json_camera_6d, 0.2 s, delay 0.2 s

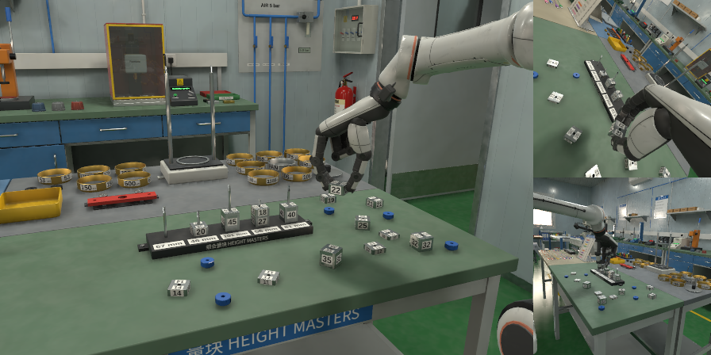R 158 10 964, 0 96 27, -84 -14 52, 29, tips 21 41 176, 33 91 178, 9 92 177, -14 61 79, -31 59 72. Base. Camera 1219, 1 -96 -29
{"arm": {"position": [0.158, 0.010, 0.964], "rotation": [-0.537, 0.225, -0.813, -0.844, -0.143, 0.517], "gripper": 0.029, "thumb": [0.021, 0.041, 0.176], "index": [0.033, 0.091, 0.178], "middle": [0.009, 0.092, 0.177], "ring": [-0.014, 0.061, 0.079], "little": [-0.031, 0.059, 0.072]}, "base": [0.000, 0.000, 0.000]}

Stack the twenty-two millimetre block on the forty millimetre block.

{"arm": {"position": [0.107, -0.005, 1.014], "rotation": [-0.766, 0.175, -0.619, -0.643, -0.222, 0.733], "gripper": 0.014, "thumb": [0.023, 0.066, 0.168], "index": [0.032, 0.078, 0.174], "middle": [0.008, 0.079, 0.173], "ring": [-0.015, 0.060, 0.080], "little": [-0.030, 0.059, 0.073]}, "base": [0.000, 0.000, 0.000]}
